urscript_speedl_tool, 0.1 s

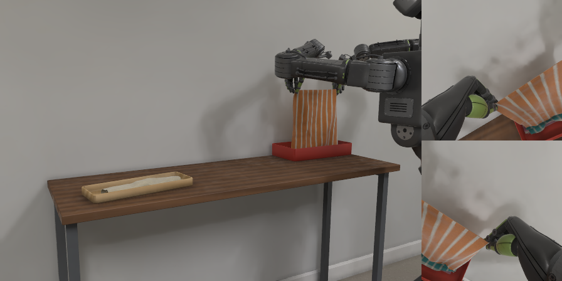R 620 65 1952, -7 99 13, -45 -15 88, 0, tips 14 44 125, 27 49 125, 4 49 126, -13 47 122, -27 49 109. L 393 55 1829, -7 99 13, 46 15 -88, 0, tips 14 -41 125, 20 -50 125, 4 -48 126, -13 -47 122, -28 -49 109. Base. Camera 376, 0 16 99, 100 0 0

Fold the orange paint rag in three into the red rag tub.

speedl(in_tool([-0.001, 0.026, 0.044, -0.09, -0.05, 0.00]), a=5) # right
rq_move(255) # right
set_thumb([0.000, 0.000, 0.000]) # right
set_index([0.000, 0.000, 0.000]) # right
set_middle([0.000, 0.000, 0.000]) # right
set_ring([0.000, 0.000, 0.000]) # right
set_little([0.000, 0.000, 0.000]) # right
speedl(in_tool([0.000, -0.036, 0.053, 0.15, -0.01, -0.08]), a=5) # left
rq_move(255) # left
set_thumb([0.000, 0.000, 0.000]) # left
set_index([0.000, 0.000, 0.000]) # left
set_middle([0.000, 0.000, 0.000]) # left
set_ring([0.000, 0.000, 0.000]) # left
set_little([0.000, 0.000, 0.000]) # left
set_base([0.000, 0.000, 0.00])
